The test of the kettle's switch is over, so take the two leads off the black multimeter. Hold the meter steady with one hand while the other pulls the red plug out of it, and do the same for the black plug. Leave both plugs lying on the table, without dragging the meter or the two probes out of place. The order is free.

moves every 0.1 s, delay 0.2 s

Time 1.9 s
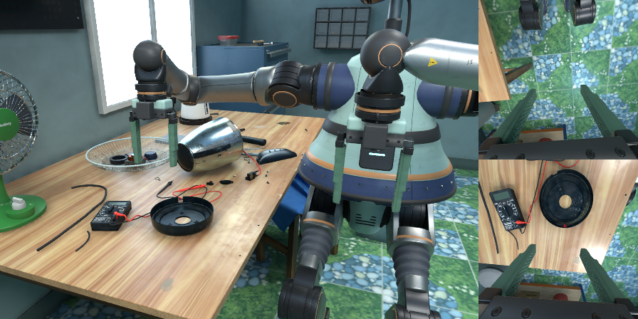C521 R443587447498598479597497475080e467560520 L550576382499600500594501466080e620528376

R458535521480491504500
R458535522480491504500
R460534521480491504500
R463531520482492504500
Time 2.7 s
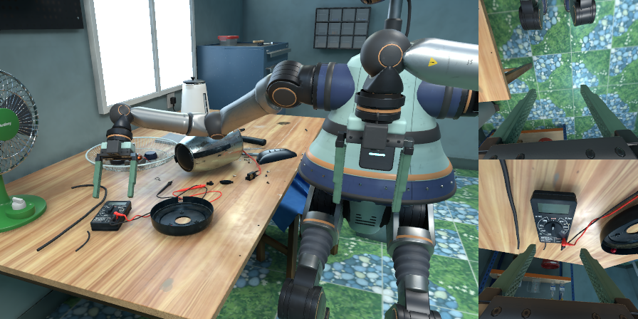C521 R412614464501574433600499500080e479581524 L550576382499600500594501466080e620528376

hold
hold
R500499500
hold
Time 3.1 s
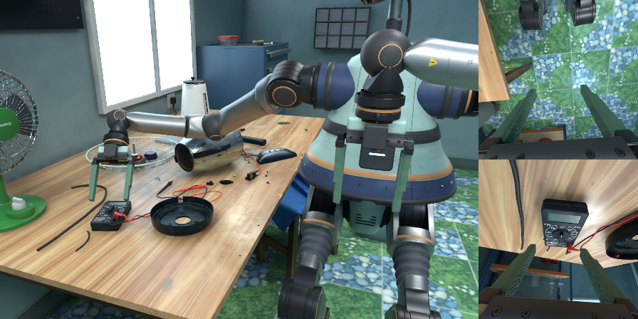C521 R411614464500573432600500500080e479581524 L550576382499600500594500466080e620528376

R500499500
hold
hold
hold
R500508498499501501500
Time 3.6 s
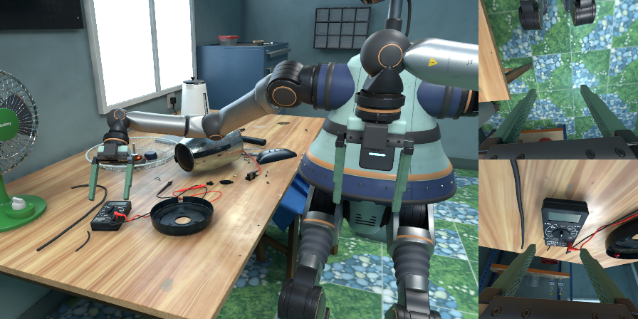C521 R411614464500573432600500500080e479581524 L550576382499600500594500466080e620528376

R501517496499501502500
R502521494
R501520494500501501500
R499518495
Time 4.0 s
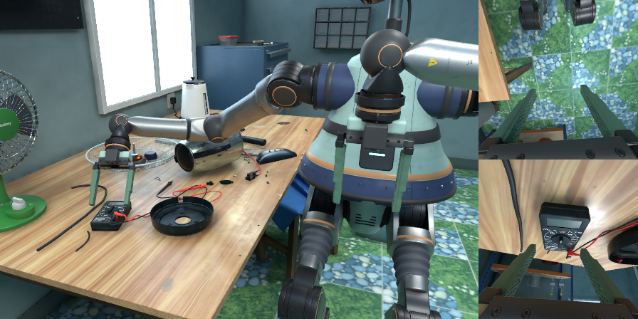C521 R411620463499573431600502500080e481583523 L550576382499600500594500466080e620528376

R500515496
R500509498
hold
hold
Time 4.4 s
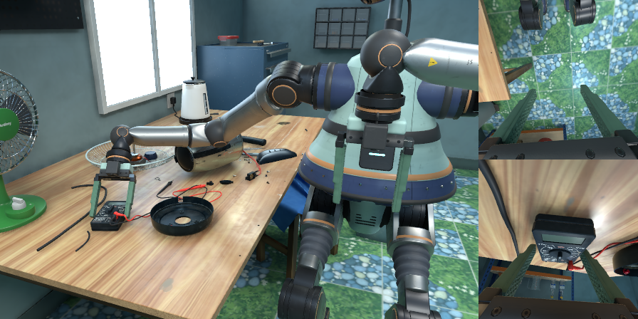C521 R411626461498573432600502499080e482586521 L550576382499600500594500466080e620528376

R500499500500500500475
hold
hold
hold
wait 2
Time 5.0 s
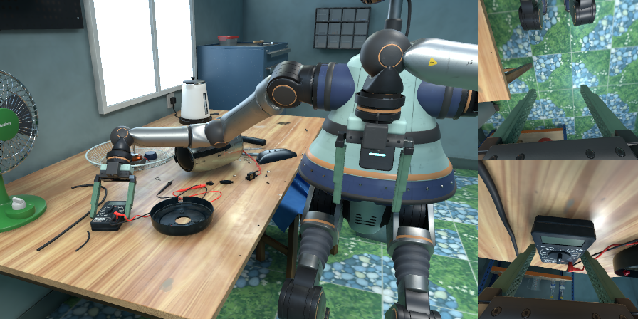C521 R411626461498573432600502499072e482586521 L550576382499600500594500466080e620528376

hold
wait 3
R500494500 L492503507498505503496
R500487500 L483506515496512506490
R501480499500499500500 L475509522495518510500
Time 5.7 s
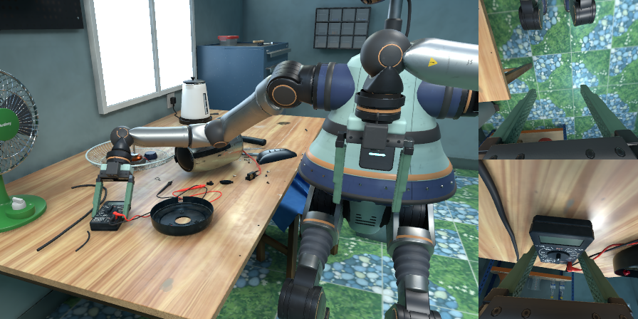C521 R411626461498573432600502499070e482585522 L549576382499600499594501465080e620528377

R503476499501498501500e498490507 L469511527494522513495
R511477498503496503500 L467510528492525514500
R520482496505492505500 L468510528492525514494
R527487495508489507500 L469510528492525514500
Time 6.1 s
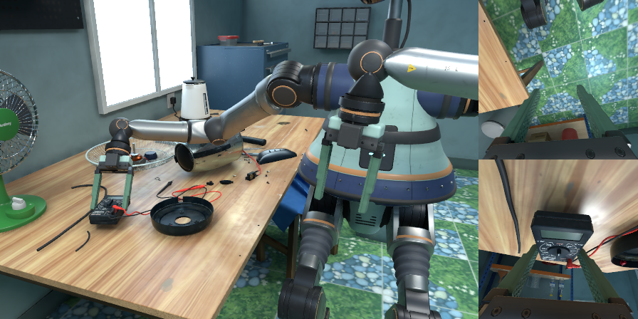C521 R412617461498574432600504501070e481582525 L538580392482598493579510440065e616531377

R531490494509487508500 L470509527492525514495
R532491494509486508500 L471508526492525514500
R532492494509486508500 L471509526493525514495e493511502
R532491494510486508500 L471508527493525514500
